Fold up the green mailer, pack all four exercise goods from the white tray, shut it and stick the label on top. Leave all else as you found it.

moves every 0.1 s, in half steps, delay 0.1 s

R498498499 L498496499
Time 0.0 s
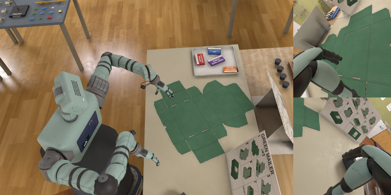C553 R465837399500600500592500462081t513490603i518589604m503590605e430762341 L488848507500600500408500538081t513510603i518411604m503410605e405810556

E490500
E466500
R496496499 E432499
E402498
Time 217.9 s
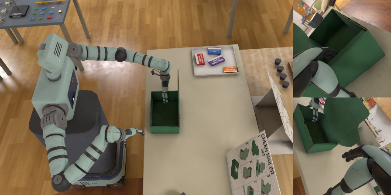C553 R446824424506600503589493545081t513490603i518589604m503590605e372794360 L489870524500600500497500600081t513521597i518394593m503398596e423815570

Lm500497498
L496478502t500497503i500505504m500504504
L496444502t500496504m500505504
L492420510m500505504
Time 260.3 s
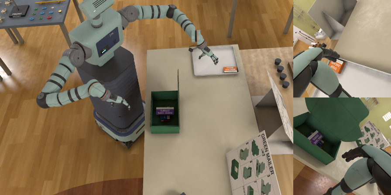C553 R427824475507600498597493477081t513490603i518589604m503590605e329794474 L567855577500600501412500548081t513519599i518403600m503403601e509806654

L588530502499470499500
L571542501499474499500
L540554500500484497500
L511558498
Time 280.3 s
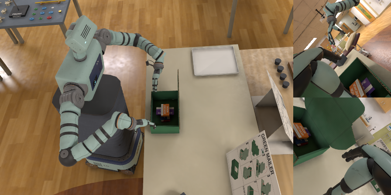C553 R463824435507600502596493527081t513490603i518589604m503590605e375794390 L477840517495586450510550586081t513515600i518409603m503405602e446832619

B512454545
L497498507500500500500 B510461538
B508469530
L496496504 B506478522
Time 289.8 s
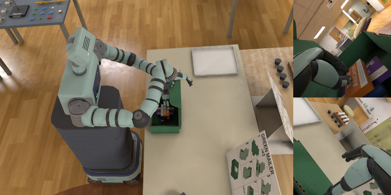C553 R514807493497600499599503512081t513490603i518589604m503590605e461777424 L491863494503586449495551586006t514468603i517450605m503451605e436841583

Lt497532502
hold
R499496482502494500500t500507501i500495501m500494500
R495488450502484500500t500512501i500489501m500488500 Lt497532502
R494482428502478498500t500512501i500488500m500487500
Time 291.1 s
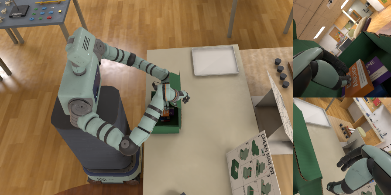C553 R511801458501600502586499551032t513512605i518556606m503557605e448783394 L491863494503586449495551586006t513469603i517450605m503451605e436841583

R510526463502474498500t500511500i500495500m500494500 Lt498530502
R510528465502474498500t500511500
R510530465502474498500t500503499i500496499m500497499 L498520500
R510530465504474498500t501513496i499490496m500494498
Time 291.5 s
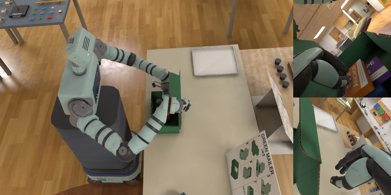C553 R513808450502600504574496567013t513524605i518550606m503550606e444790389 L491863494503586449495551586006t513469603i517450605m503451605e436841583

R510528465504474496500t500504500i499500500m500499500 L498518500
R508528466502474496500t500508498i499497499m500498499 Lt497530502
R508528468502474498500t501514495i500493497m500496498
R510528467502474498500t499498501i501502501m500502501
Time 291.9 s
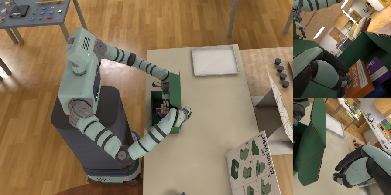C553 R515814442504600507559492581003t513532603i517546604m503547604e441796388 L491863494503586449495551586006t513469603i517450605m503451605e436841583

R510530467502474498500t499495502i501505501
R507540474502474498500i500506502m500504502 Lt498529503
R503556484502478498500 Lt498528503
R500566496502484498500 Lt498527503
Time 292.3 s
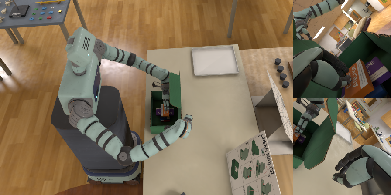C553 R517823436504599510541489590007t512530604i518549605m503549605e442800389 L491863494503586449495551586007t513469603i517450605m503451605e436841583

R496570506502490498500
R495572514502492498500 Lt498526503
R495572518502494500500
R495574516502496500500
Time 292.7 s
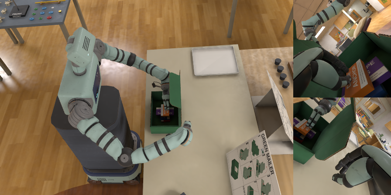C553 R516839437504599512533487593008t512529604i518550605m503549605e440810392 L491863494503586449495551586006t513469603i518450605m503451605e436841583

R493574516502494498500 Lt498525504
R495556512
R498524506500498500500 Lt498525503
hold
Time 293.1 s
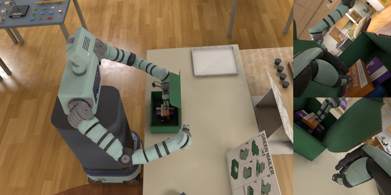C553 R515853440504599514530486594008t512529604i518550605m503549605e439818395 L491863494503586449495551586005t513468604i517450605m503451605e436841583

R500498500 Lt498527502
hold
R482498503
R452496506500502500500
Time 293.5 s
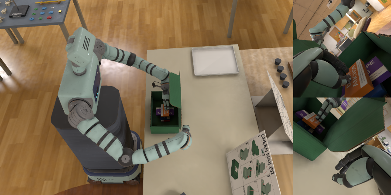C553 R514853441504599514530486594008t512529604i518550605m503549605e439818395 L491863494503586449495551586005t513468604i517450605m503451605e436841583

R433498513500502500500 L498520500t498528502
R427502520
R435494529498502502500
R448476543492504504500
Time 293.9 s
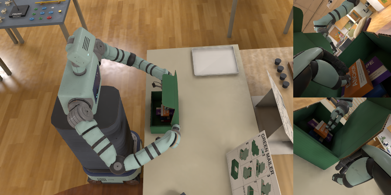C553 R500853444505599513531487594008t512529604i517550605m503549605e429821387 L491863494503586449495551586005t513468603i517450605m503451605e436841583

R465462552488512505500 Lt498529503
R483456555488522507500e522478505 L498520500
R497464552492530504500
R504480548496534502500 Lt498529503
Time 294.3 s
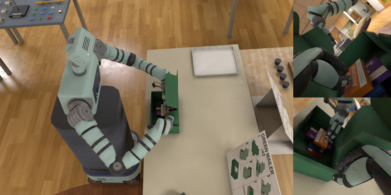C553 R494846454502600504544495590007t512529604i518549605m503548605e429817385 L491863494503586449495551586005t513468602i517450605m503451605e436841583

R501496520502520500500m500503500
R491512478506492498500
R467522446506486496500m500503500 Lt499528504
R441520433508504496500
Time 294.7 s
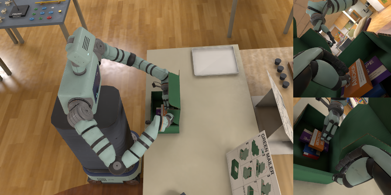C553 R492846454503600506551493586008t512529604i518550605m503549605e429817385 L491863494503586449495551586004t513467602i517450605m503451605e436841583

R443510449506512498500
R471504475m500500501 Lt498528504
Rm500499500 Lt499527504
hold
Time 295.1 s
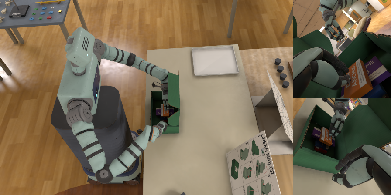C553 R483849445506599509554489583009t513529604i518550605m503551605e414817376 L491863494504586449495551586005t513468603i517450605m503451605e436841583

R502498502500500500500
L498518498
Lt499529503
R499496514502502500500 L496498502t499529503
